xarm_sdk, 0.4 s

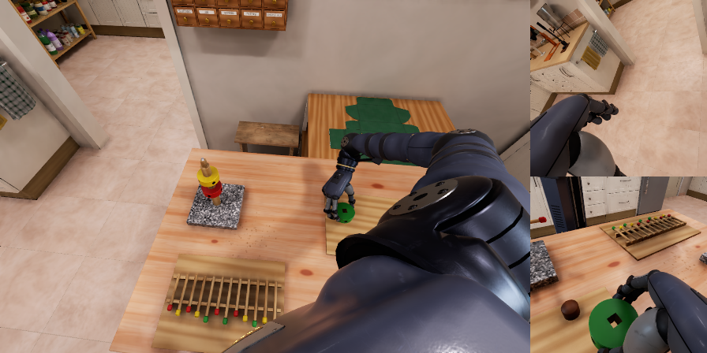R 256 -464 90, -54 1 -84, 2 100 0, 60, tips 15 8 124, 24 82 125, 6 82 125, -10 42 56, -22 42 51. L 496 383 507, 0 0 -100, -100 0 0, 96, tips 15 12 123, 21 -106 124, 4 -106 125, -13 -107 122, -28 -104 102. Base. Head -35 53. Camera 110 -43 769, 49 -35 -80, -58 -81 0
right.set_servo_cartesian([255.9, -463.9, 89.8, 179.9, -32.9, 178.8])
right.set_gripper_position(527)
right.move_thumb(14.7, 7.5, 124.5)
right.move_index(23.7, 81.9, 125.2)
right.move_middle(6.5, 82.3, 125.1)
right.move_ring(-10.3, 42.0, 55.9)
right.move_little(-21.9, 41.8, 50.8)
left.set_servo_cartesian([496.3, 383.3, 507.0, -180.0, 0.0, -90.0])
left.set_gripper_position(850)
left.move_thumb(15.1, 12.0, 123.1)
left.move_index(21.1, -105.7, 124.2)
left.move_middle(4.0, -106.2, 125.3)
left.move_ring(-12.5, -106.9, 121.5)
left.move_little(-28.1, -104.4, 102.2)
base.move(0.0, 0.0, 0.0)
head.move(-35.5, 53.2)

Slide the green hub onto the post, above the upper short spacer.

right.set_servo_cartesian([320.9, -403.0, 149.8, 179.7, -33.3, 178.1])
right.set_gripper_position(398)
right.move_thumb(16.2, 26.1, 122.5)
right.move_index(22.8, 73.2, 124.3)
right.move_middle(6.5, 72.3, 123.3)
right.move_ring(-10.6, 42.2, 55.8)
right.move_little(-21.5, 41.8, 50.7)
left.set_servo_cartesian([496.5, 383.6, 506.7, -180.0, 0.0, -90.0])
head.move(-35.3, 53.2)
